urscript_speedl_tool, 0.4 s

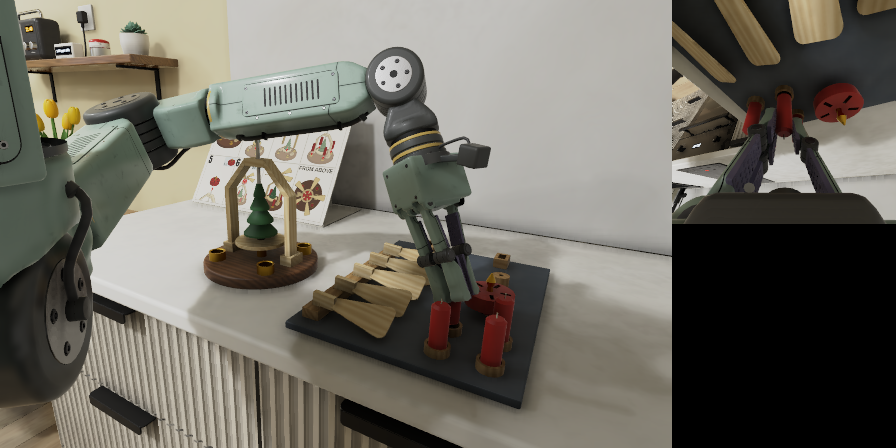R 142 194 424, 28 88 -39, 82 0 58, 18. Base. Camera 268, 0 28 96, 100 -2 0

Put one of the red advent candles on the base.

speedl(in_tool([0.062, 0.009, -0.128, 0.00, 0.00, 0.00]), a=5)
rq_move(255)
set_base([0.000, 0.000, 0.000])
